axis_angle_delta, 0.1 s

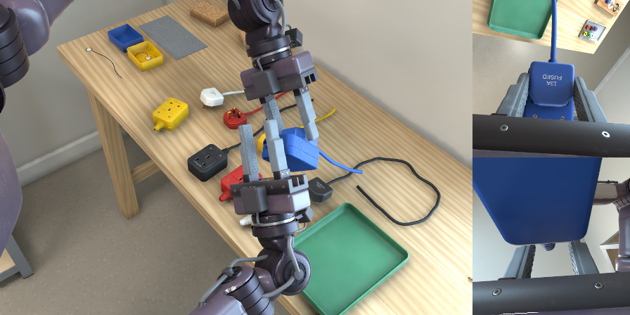R 453 227 347, -26 67 70, -77 29 -57, 38. L 511 278 297, 38 -50 -77, 77 -29 57, 49. Camera 485 -294 849, -8 68 -73, 99 12 0

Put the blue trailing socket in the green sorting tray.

right position: 0.6 -2.6 -1.9
left position: 1.2 1.7 -0.5; rotation: 0.97 -0.18 -0.16 3.1; gripper: 3.9
